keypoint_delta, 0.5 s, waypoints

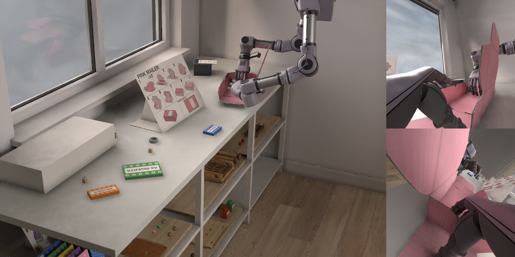R 316 997 2916, 3 100 -2, -25 -1 -97, 89, tips 16 -6 125, 25 96 126, 5 100 124, -16 100 121, -38 96 106. L 270 942 2619, 13 58 80, 53 64 -55, 90, tips 15 4 125, 26 -101 126, 5 -101 125, -16 -102 122, -39 -99 105. Base. Camera 1793, 0 41 91, 100 -1 0

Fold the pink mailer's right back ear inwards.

R501511500500499486506500514t500509501i500499500m500497501r500500500l499502499 L517514541485513491491502500t500504500i500501500m500500500r500500500l500500500 B500500500
